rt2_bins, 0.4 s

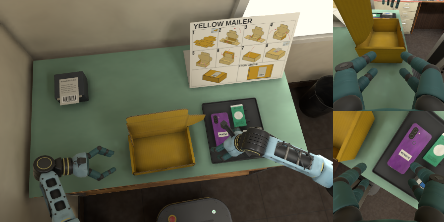R 399 -101 118, 19 14 -97, 53 -85 -2, 80, tips 18 -48 131, 19 48 131, -19 48 131, -19 -48 131. L 406 329 100, 0 -92 -40, -100 0 0, 44, tips 19 30 131, 19 -30 131, -19 -30 131, -19 30 131. Base. Camera 237 163 1104, 31 -7 -95, -17 -99 1

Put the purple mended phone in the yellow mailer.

0 131 113 118 125 135 78 72 128 128 128 128 128 128 128 128 128 128 128 128 128 128 128 128 128 128 155 128 128 128 128 128 128 128 128 128 128 128 128 128 128 128
